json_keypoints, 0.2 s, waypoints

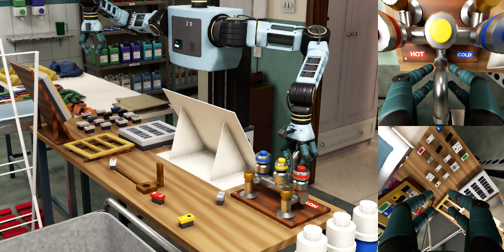R 320 -399 355, 0 0 -100, -71 71 0, 27, tips 19 -22 131, 19 22 131, -19 22 131, -19 -22 131. L 126 608 115, 0 0 -100, 1 -100 0, 27, tips 19 21 131, 19 -22 131, -19 -20 131, -19 21 131. Base. Camera 1207 1537 684, -56 -77 -31, -81 59 -1
{"right": {"points": [320.8, -399.5, 475.3, 337.1, -416.0, 355.2, 303.6, -382.7, 355.4], "thumb": [18.6, -21.7, 131.2], "index": [18.6, 21.7, 131.3], "middle": [-18.6, 21.7, 131.3], "ring": [-18.6, -21.8, 131.3]}, "left": {"points": [126.5, 607.1, 234.5, 126.6, 584.3, 114.4, 126.3, 630.9, 114.6], "thumb": [18.8, 21.2, 131.4], "index": [18.6, -21.5, 130.9], "middle": [-18.6, -20.4, 130.7], "ring": [-18.6, 20.7, 130.9]}, "base": [0.0, 0.0, 0.000]}

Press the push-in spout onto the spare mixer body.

{"right": {"points": [320.7, -399.6, 475.2, 337.0, -416.1, 355.2, 303.5, -382.8, 355.3], "thumb": [18.6, -21.9, 131.3], "index": [18.6, 21.7, 131.4], "middle": [-18.6, 21.7, 131.4], "ring": [-18.6, -21.7, 131.4]}, "left": {"points": [127.0, 607.5, 266.2, 127.0, 584.8, 146.1, 126.7, 631.0, 146.3], "thumb": [18.7, 21.1, 131.4], "index": [18.6, -21.3, 130.8], "middle": [-18.6, -21.5, 131.2], "ring": [-18.6, 21.1, 131.1]}, "base": [-0.1, -0.2, 0.000]}
